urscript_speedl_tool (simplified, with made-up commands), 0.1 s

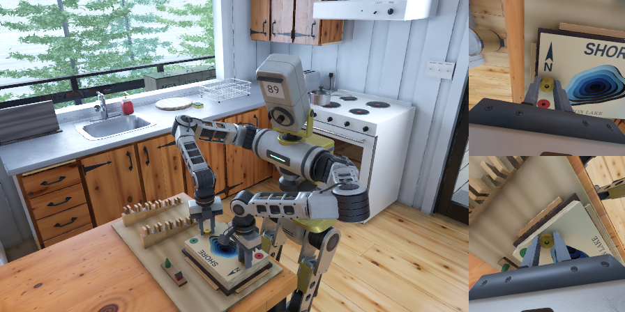R -118 728 956, 0 100 0, 98 0 22, 27. L 10 727 797, 0 100 0, -54 0 84, 26. Base. Camera 802, -1 42 91, 100 3 0

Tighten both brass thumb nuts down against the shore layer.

right: speedl(in_tool([-0.008, -0.004, 0.000, 0.00, 0.00, 2.07]), a=5)
right: rq_move(255)
left: speedl(in_tool([0.007, -0.004, 0.000, 0.04, 0.05, 2.08]), a=5)
left: rq_move(254)
set_base([0.000, 0.000, 0.00])
